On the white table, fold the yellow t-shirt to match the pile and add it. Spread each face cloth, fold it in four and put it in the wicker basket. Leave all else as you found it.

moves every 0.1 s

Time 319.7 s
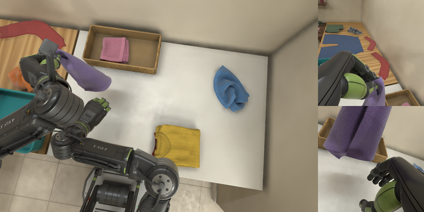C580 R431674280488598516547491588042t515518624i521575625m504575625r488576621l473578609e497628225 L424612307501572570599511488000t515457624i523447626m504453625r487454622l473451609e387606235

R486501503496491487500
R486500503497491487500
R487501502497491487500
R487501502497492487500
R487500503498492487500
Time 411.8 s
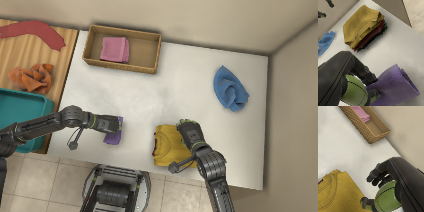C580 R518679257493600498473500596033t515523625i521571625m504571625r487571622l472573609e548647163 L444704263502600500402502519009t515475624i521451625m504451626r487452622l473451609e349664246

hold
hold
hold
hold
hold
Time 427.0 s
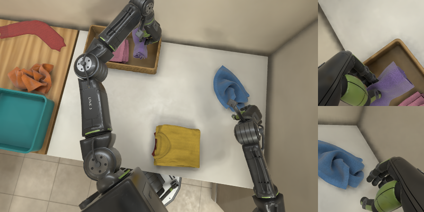C580 R581689281491599514586501551033t515523625i521571625m504571625r487571622l472573609e583652185 L481690366452587507414451514008t515476625i521452625m504453626r488457619l473451609e438644311

R500502502 L501504499501501502500
hold
L500498498
hold
hold
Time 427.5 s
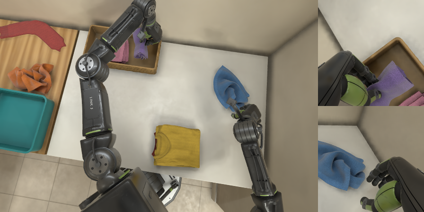C580 R581690281491599515586500551033t515523625i521571625m504571625r487571622l472573609e582653186 L481692366451587508415450514008t516476625i521452625m504453626r488457619l473451609e438644311

hold
R500498498 L500498498
R501498497 L501498498
hold
R500499498
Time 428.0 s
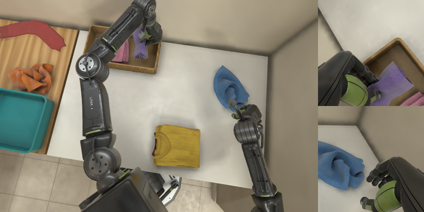C580 R582690281491599515586500551033t515523625i521571625m504571625r487571622l472573609e582652185 L481692366451587508414450514008t516476625i521452625m504453626r488457619l473451609e439644311

L500498498
hold
hold
hold
hold
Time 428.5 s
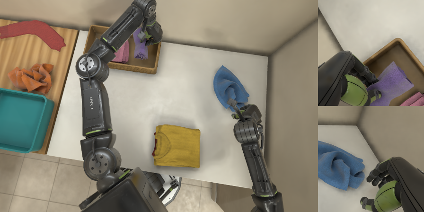C580 R582690281491599515586500551033t515523625i521571625m504571625r487571622l472573609e582653185 L481692366451587508414450514008t516476625i521452625m504453626r488457619l473451609e439644311

hold
hold
hold
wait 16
L501500498
L501502498500500501500
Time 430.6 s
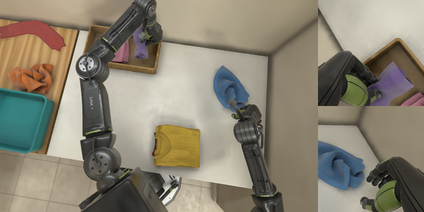C580 R582690281491599515586500551033t515523625i521571625m504571625r487571622l472573609e582653185 L481692366451587508415450514008t516476625i521452625m504453626r488457619l473451609e439644311

L502504497500501502500
L502504497
L502504498501500502500
L501504498
L500504498
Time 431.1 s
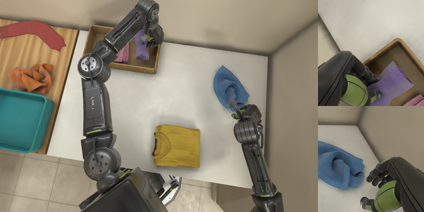C580 R582690281491599515586500551033t515523625i521571625m504571625r487571622l472573609e582653185 L482695365449585509416448514008t516476625i521452625m504453626r488457619l473451609e440645311

L500504498500500501500
L500504498
L500504498
L500504498
L500504498
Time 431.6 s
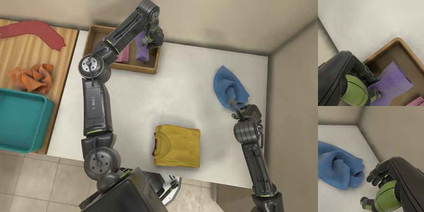C580 R582690281491599515586500551033t515523625i521571625m504571625r487571622l472573609e582653185 L483698365448585508416447514008t516476625i521452625m504453626r488457619l473451609e440646311

L500504498
L499504498501500501500
L499504498
L498504498
L498504498
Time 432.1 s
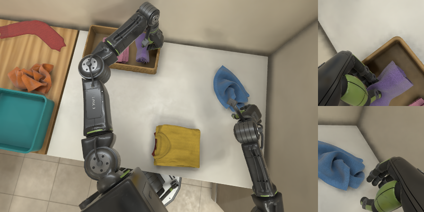C580 R582690281491599515586500551033t515523625i521571625m504571625r487571622l472573609e582653185 L482701365448585509416447514008t516476625i521452625m504453626r488457619l473451609e439647311

L498504498
L499504498
L498504499
L498504499
L497503499
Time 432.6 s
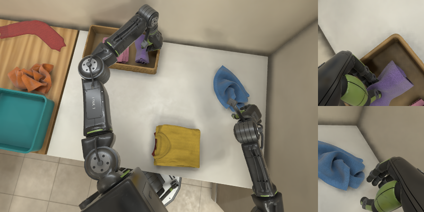C580 R582690281491599515586500551033t515523625i521571625m504571625r487571622l472573609e582653185 L481705365448585509416447514008t516476625i521452625m504453626r488457619l473451609e439648311

L497503499
L496502499
L495501499500500501500
L495501499
L495501499
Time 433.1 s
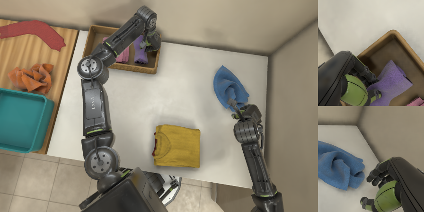C580 R582690281491599515586500551033t515523625i521571625m504571625r487571622l472573609e582653185 L479706366447585509417447514008t516476625i521452625m504453626r488457619l473451609e438649311

L494501499500500501500
L494501499
L494501500
L495500500501500501500
L495500499
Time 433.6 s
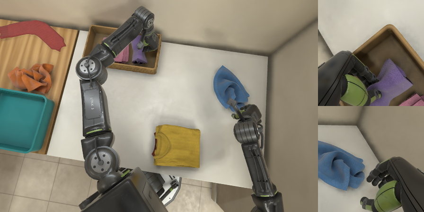C580 R582690281491599515586500551033t515523625i521571625m504571625r487571622l472573609e582653185 L476708366447584509417446514008t516476625i521452625m504453626r488457619l473451609e436649310

L494500499
L494500499500500501500
L495500500
L495500500
L494500499500500501500
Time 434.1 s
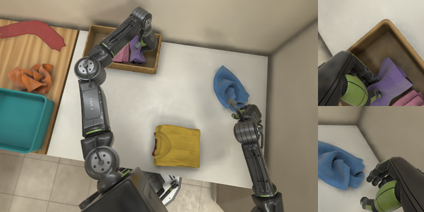C580 R582690281491599515586500551033t515523625i521571625m504571625r487571622l472573609e582653185 L473709367446584509417445514008t516476625i521452625m504453626r488457619l473451609e435649310

L494499499
L494499500
L494499500501500501500
L494499499
L495499499
